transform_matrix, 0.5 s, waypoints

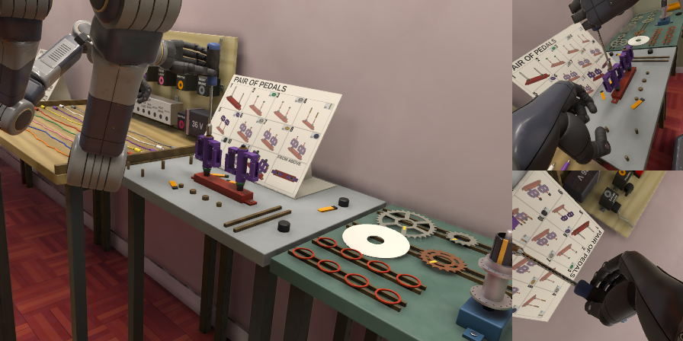R 459 61 296, 80 -58 -16, 58 81 -5, 23, tips 15 25 124, 22 62 125, 3 65 125, -12 65 121, -28 63 108. L 369 263 179, -7 -35 -93, -70 69 -20, 14, tips 18 -27 106, 17 -67 108, 6 -44 74, -10 -40 66, -21 -39 60. Base. Camera -260 -757 390, 72 63 -30, 68 -73 9
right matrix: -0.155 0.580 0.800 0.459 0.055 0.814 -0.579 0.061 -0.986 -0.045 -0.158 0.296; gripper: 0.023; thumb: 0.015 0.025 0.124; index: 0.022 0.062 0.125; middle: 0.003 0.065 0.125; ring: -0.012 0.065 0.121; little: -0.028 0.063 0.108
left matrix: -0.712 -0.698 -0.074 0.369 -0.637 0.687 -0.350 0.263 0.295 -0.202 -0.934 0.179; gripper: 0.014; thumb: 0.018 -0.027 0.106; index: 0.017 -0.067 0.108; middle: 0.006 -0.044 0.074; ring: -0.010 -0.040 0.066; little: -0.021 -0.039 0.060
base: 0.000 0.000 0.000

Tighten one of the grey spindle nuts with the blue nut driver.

right matrix: -0.151 0.696 0.702 0.460 0.080 0.716 -0.693 0.062 -0.985 -0.048 -0.164 0.294; gripper: 0.008; thumb: 0.018 0.065 0.106; index: 0.020 0.043 0.117; middle: 0.004 0.054 0.121; ring: -0.012 0.061 0.120
left matrix: -0.712 -0.698 -0.074 0.369 -0.637 0.687 -0.350 0.264 0.296 -0.202 -0.934 0.179; index: 0.018 -0.067 0.108
